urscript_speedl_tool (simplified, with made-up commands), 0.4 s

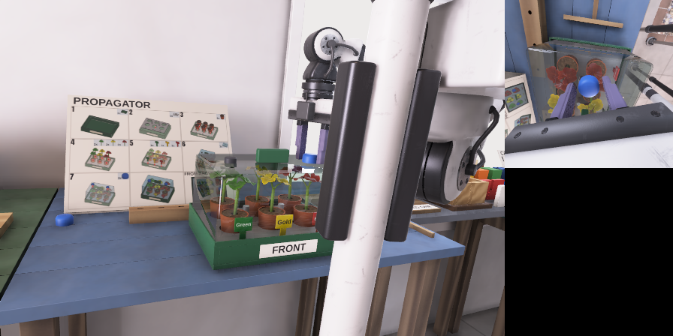R 135 118 710, 0 100 0, 67 0 -74, 46. Base. Camera 301, 2 21 98, 100 -8 0

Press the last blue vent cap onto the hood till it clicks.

speedl(in_tool([-0.018, -0.020, -0.119, 0.05, 0.05, -0.25]), a=5)
rq_move(126)
set_base([0.000, 0.000, 0.000])
